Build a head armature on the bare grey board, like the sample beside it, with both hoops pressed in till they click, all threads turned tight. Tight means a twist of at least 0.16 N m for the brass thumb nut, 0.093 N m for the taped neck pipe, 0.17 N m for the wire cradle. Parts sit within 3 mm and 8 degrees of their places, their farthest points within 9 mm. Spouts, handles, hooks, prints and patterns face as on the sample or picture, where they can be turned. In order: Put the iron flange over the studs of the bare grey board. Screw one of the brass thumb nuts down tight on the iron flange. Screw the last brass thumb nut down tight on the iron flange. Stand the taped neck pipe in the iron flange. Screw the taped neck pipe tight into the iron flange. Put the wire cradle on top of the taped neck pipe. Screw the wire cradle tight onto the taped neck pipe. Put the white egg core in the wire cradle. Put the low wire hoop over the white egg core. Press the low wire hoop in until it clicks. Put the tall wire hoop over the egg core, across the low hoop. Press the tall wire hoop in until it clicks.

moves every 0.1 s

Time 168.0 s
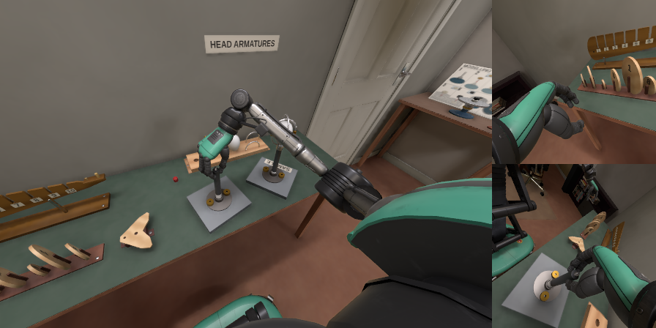C544 R482597336499600499423499436013t516532624i524560625m506559625r490543556l478542551e563577311 L345612214484592537592527473035t515478624i524428625m506428626r490460566l478461560e426538133 E473538

R500507500500502500500
R500504500500510500500t499513496m500492496
R501501500500520500500
R500499499500532500500
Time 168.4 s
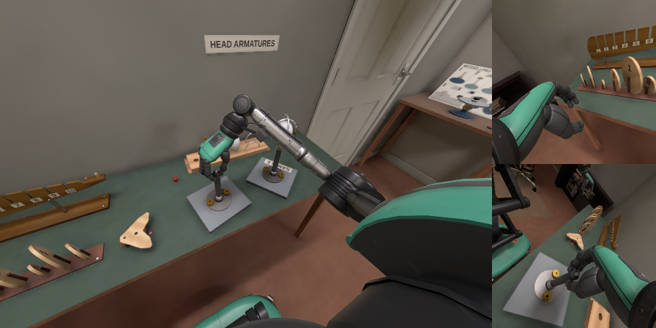C544 R482599336499600499416499446013t515532624i524560625m506559625r490543556l478542551e566579309 L345612214484592537592527473035t515478624i524428625m506428626r490460566l478461560e426538133 E473538

R500499500500539500500
R500499500500538500500
R500499500500532501500
R500499500500519501500
